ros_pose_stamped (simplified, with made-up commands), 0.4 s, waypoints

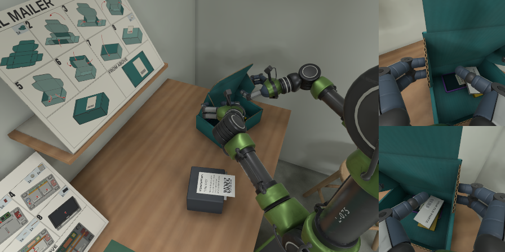R 611 -106 151, 88 32 -36, 36 -93 7, 47, tips 0 -33 130, 12 33 131, -12 30 130. L 598 58 149, 92 -17 -36, -21 -98 -7, 46, tips 0 32 130, 12 -32 131, -12 -30 130. Camera 62 541 740, 59 -41 -70, -58 -82 -1
right_pose: {position: {x: 0.6108, y: -0.1062, z: 0.1508}, orientation: {x: -0.806, y: -0.171, z: -0.562, w: 0.078}}
right_gripper: {position: 0.0468}
right_thumb: {thumb_x: 0.0000, thumb_y: -0.0327, thumb_z: 0.1300}
right_index: {index_x: 0.0115, index_y: 0.0326, index_z: 0.1307}
right_middle: {middle_x: -0.0115, middle_y: 0.0297, middle_z: 0.1303}
left_pose: {position: {x: 0.5984, y: 0.0583, z: 0.1488}, orientation: {x: 0.817, y: -0.106, z: 0.566, w: 0.030}}
left_gripper: {position: 0.0462}
left_thumb: {thumb_x: 0.0000, thumb_y: 0.0322, thumb_z: 0.1298}
left_index: {index_x: 0.0115, index_y: -0.0324, index_z: 0.1305}
left_middle: {middle_x: -0.0115, middle_y: -0.0298, middle_z: 0.1296}

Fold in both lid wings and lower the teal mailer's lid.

right_pose: {position: {x: 0.6076, y: -0.1028, z: 0.1429}, orientation: {x: -0.799, y: -0.208, z: -0.556, w: 0.093}}
right_gripper: {position: 0.0441}
right_thumb: {thumb_x: 0.0000, thumb_y: -0.0325, thumb_z: 0.1300}
right_index: {index_x: 0.0115, index_y: 0.0286, index_z: 0.1301}
right_middle: {middle_x: -0.0115, middle_y: 0.0280, middle_z: 0.1302}
left_pose: {position: {x: 0.5951, y: 0.0538, z: 0.1420}, orientation: {x: 0.811, y: -0.145, z: 0.564, w: 0.049}}
left_gripper: {position: 0.0435}
left_thumb: {thumb_x: 0.0000, thumb_y: 0.0317, thumb_z: 0.1296}
left_index: {index_x: 0.0115, index_y: -0.0292, index_z: 0.1309}
left_middle: {middle_x: -0.0115, middle_y: -0.0274, middle_z: 0.1308}
